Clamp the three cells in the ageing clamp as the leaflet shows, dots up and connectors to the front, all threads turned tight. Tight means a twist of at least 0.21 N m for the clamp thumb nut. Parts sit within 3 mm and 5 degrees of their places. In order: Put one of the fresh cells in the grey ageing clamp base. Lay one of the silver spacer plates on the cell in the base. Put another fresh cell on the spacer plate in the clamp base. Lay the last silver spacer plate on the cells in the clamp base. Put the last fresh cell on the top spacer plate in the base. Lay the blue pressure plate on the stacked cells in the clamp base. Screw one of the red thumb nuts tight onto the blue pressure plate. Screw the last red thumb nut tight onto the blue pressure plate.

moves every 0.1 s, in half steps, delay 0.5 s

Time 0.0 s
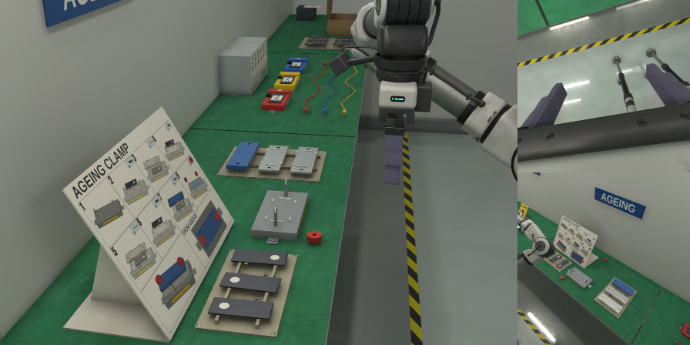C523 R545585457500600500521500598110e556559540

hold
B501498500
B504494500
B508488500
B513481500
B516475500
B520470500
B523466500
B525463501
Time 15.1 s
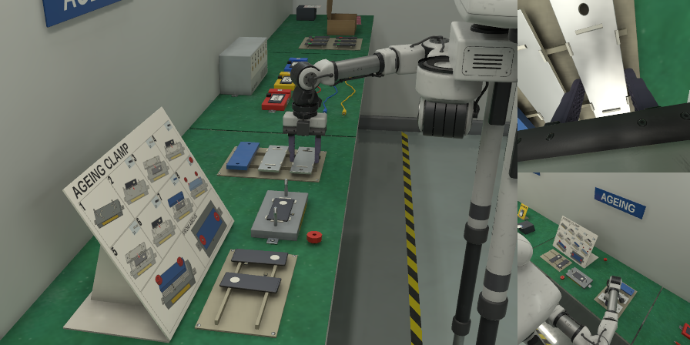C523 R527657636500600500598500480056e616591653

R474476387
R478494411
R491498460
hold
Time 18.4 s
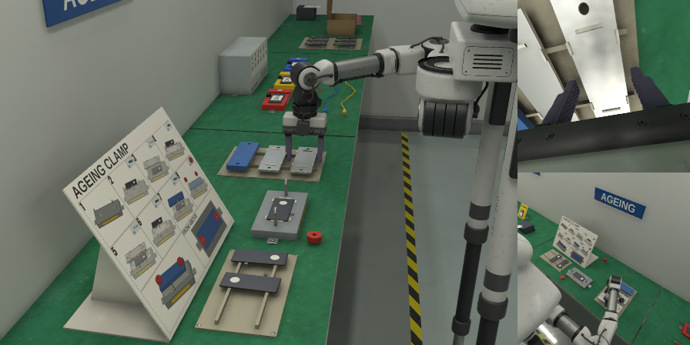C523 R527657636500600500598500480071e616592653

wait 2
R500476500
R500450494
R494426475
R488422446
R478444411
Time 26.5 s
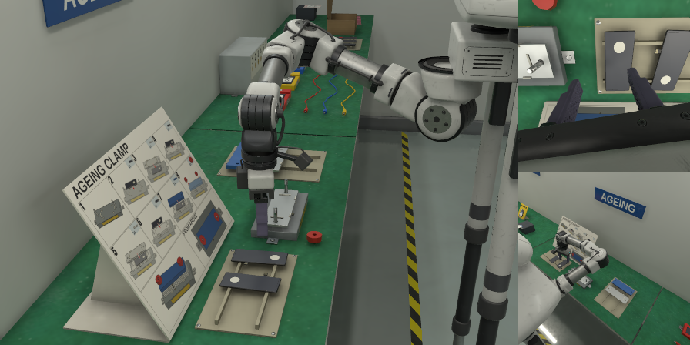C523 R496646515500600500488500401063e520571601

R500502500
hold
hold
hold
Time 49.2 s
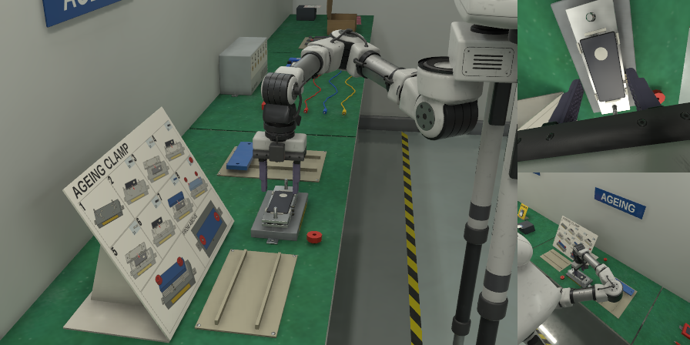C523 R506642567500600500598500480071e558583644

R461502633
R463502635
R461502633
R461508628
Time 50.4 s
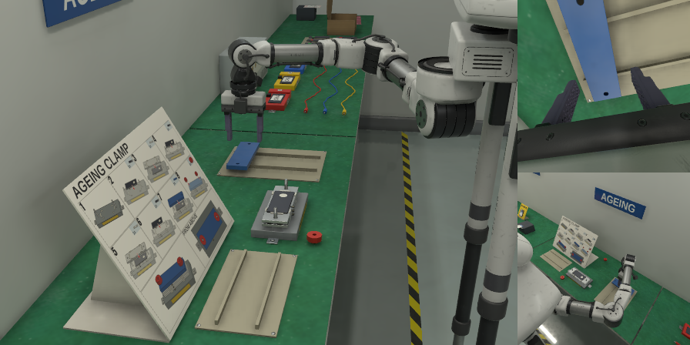C523 R486646644501600499598499481071e576591652

hold
R500518497
R500538494
R501546496
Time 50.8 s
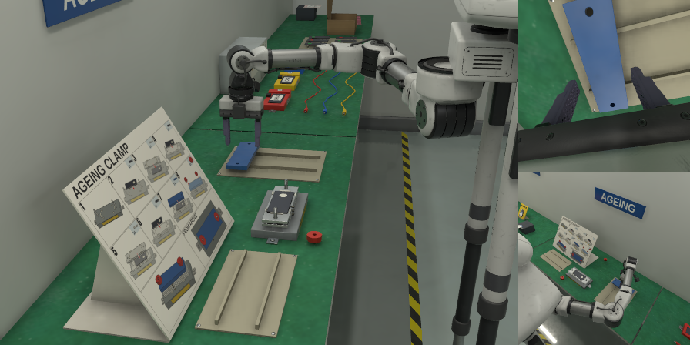C523 R486648645500600500598500481071e576592652

R499538499
R500522500
hold
hold
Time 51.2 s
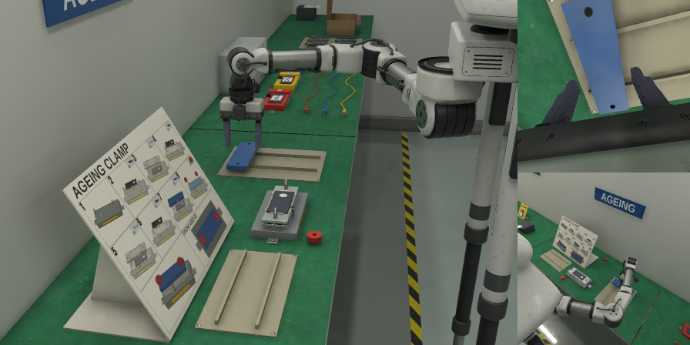C523 R486652644500600500598500481071e576594652

R500500500500502500473
hold
R500500500500500500500
Re500506500
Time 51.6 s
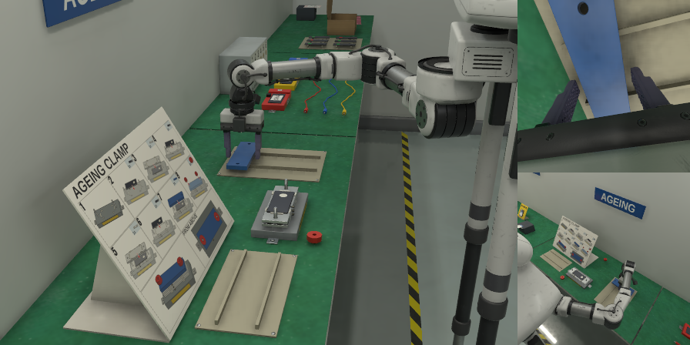C523 R486657644500600500598500481071e576597652

hold
hold
hold
hold
R500476500
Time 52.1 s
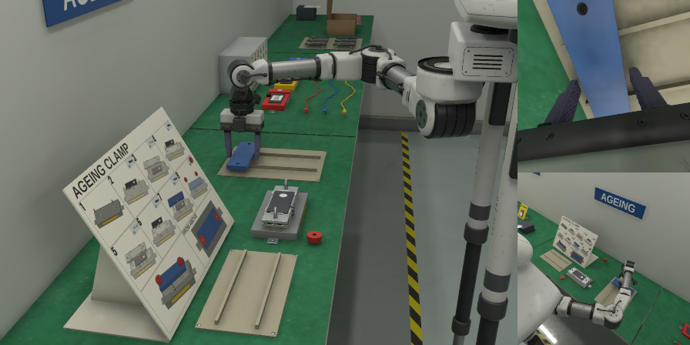C523 R486657644500600500598500480056e576597652

R501450496
R507426479
R514420452
R523438419
R530466395
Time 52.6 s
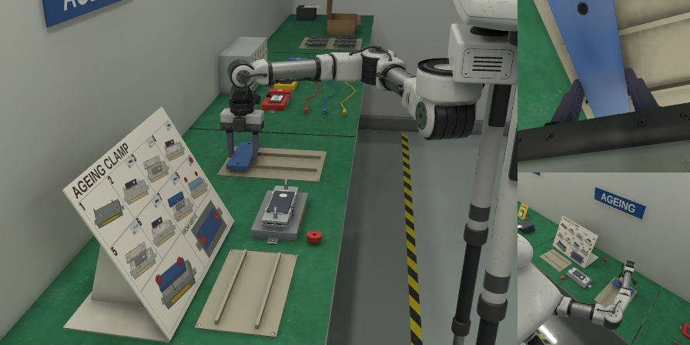C523 R486656644500600500598500481056e576597652

R533490381
R533498378
R533500378
R533500378
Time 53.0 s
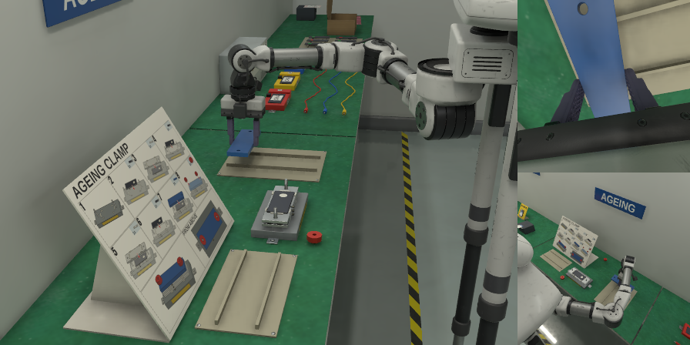C523 R487643638500600500598500480056e577589652

R536502378499500499500
R536502378
R535500380
R533500381e436494474
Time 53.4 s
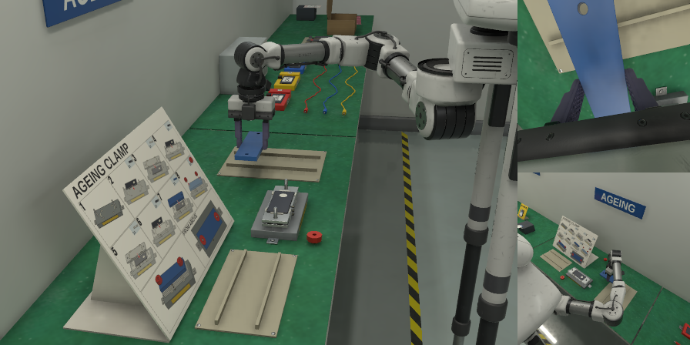C523 R494641613500600501598500480056e575586651

R532500385
R529502397
R522506421
R515510448
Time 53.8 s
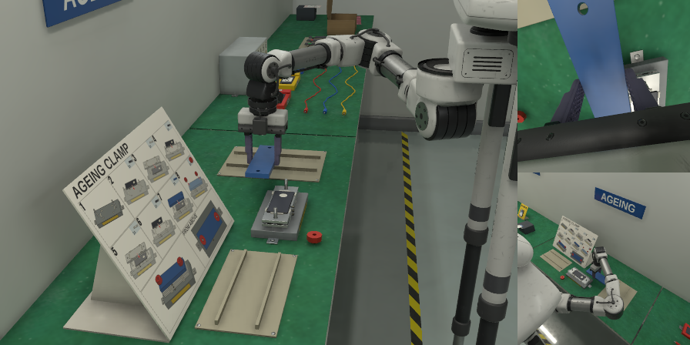C523 R500641588500600500598500480056e567584648

R505508475
R503506491
hold
R500502500
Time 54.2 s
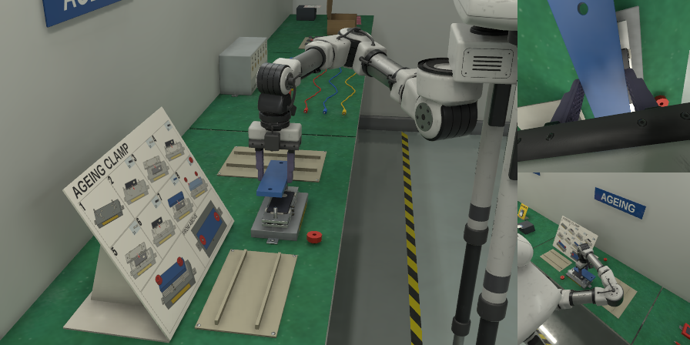C523 R507642564500600500598500480056e554582641

hold
hold
hold
hold
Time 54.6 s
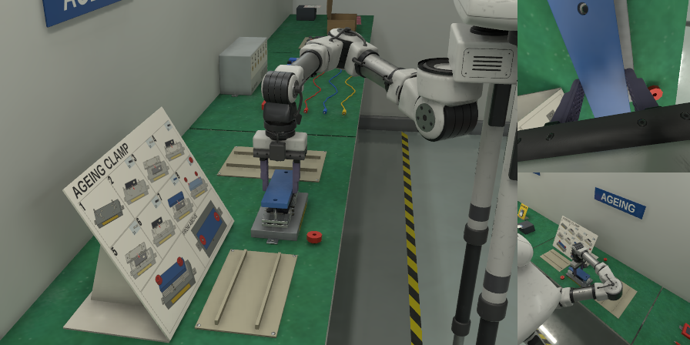C523 R508644560500600500598500480056e551582640

R500502500
R500506500
R500510500
R500510500
R501508501
R501508501
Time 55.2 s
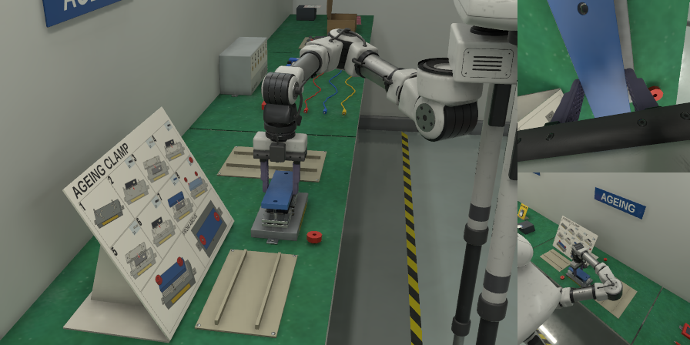C523 R508644560500600500598500480056e551583640

R500508500
R500508500
R500508500
R500508500
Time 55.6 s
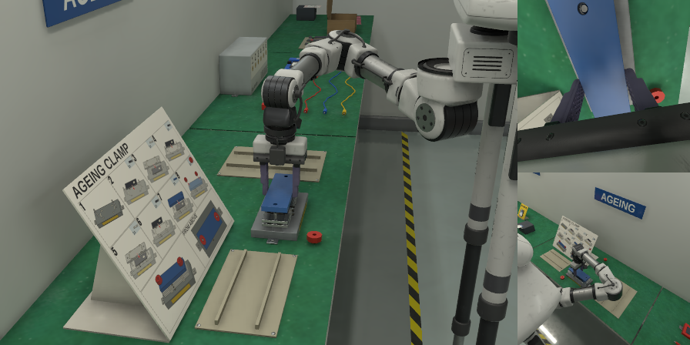C523 R508646560500600500598500480056e551584640

R500508500
R500506500
hold
hold
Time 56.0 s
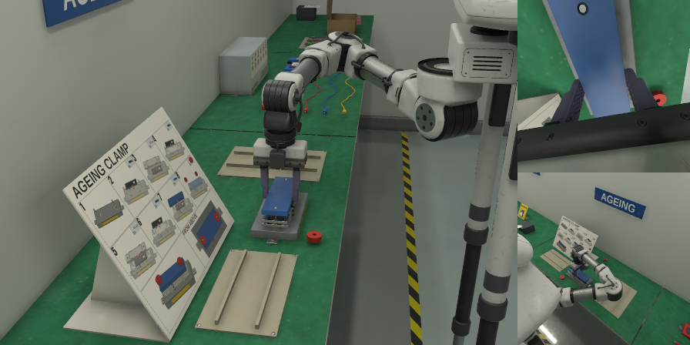C523 R508648560500600500598500480056e551585640

R500502500500500500510
hold
hold
hold
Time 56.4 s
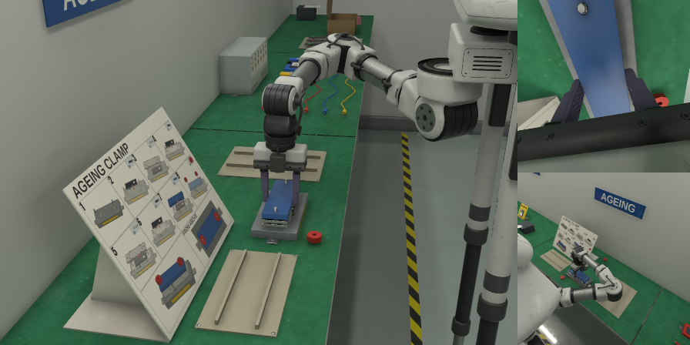C523 R508650560500600500598500480056e550585640

hold
hold
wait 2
R500476500
R503452497500494500484
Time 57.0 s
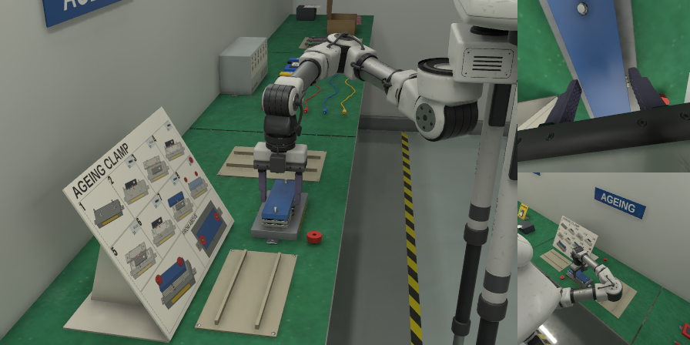C523 R508650560500600500598500480066e550585640

R515452479500466500500
R529468456501438499500
R538486442501420499500
R539496440500412500500
R541502439499410499500
R539506437499412499500
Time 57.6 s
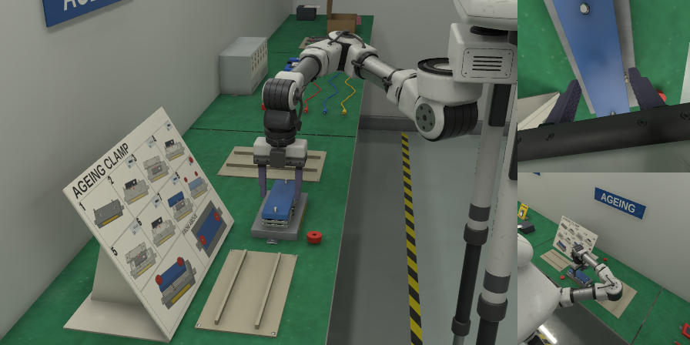C523 R508644560499600500599501484066e550582640

R539514440500416500500
R536526446500422500500
R525538463500446500500
R513542479499470499500
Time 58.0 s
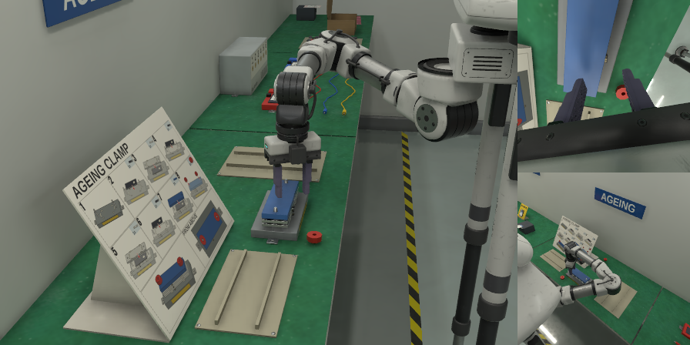C523 R517641546500600500588500548050e541584633

R504530493
R501516499
R500506500
R500502500500500500500
